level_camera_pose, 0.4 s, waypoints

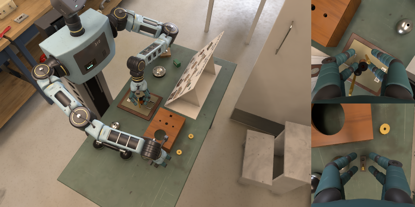R -33 1047 348, 13 97 19, 82 0 -57, 25, tips 19 -21 131, 19 20 130, -19 21 130, -19 -21 130. L -132 1008 645, 1 94 -34, -100 0 -3, 35, tips 19 26 131, 19 -26 131, -19 -18 130, -19 18 130. Base. Camera 1953, -4 85 53, 100 5 0
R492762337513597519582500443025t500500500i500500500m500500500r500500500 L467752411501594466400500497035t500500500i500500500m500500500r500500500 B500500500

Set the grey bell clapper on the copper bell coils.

R492763337513597519582500442028t500499501i500502501m500501501r500499501 L467759411501594465400499497035i500499500m500508497r500492497 B500499500
